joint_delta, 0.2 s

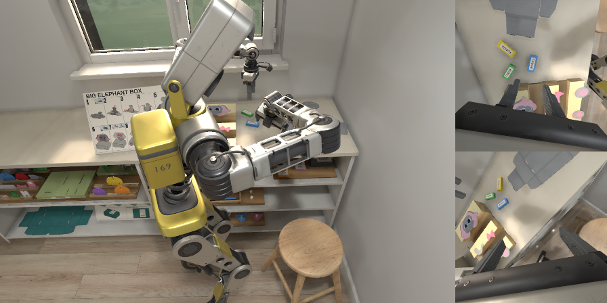R joints 95 1 -103 95 -103 51 67, 394 167 203, 20 45 -87, 57 -77 -27, 110. L joints 105 74 -113 89 -86 81 -27, 431 456 196, 0 0 -100, -65 -76 0, 45. Torso joints 414. Base. Camera -57 -677 923, 22 71 -67, 94 -34 -5

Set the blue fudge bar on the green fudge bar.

R591423497491431592583500 L500500500501499500502499 B500500500
